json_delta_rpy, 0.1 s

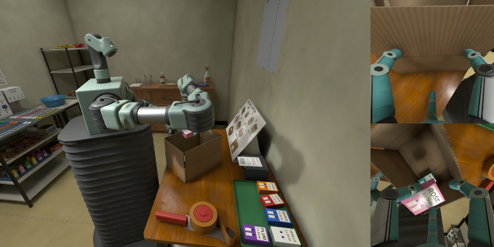R 398 -142 251, 1 -1 -100, -63 -78 0, 65, tips 0 -33 146, 40 23 147, -36 22 148. L 382 3 101, 26 -81 -53, -74 -52 43, 135, tips 0 75 147, 66 -38 146, -65 -38 147. Base. Camera 182 -881 662, 23 87 -44, 96 -27 -3

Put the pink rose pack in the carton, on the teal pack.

{"right": {"grip": 0.35}}
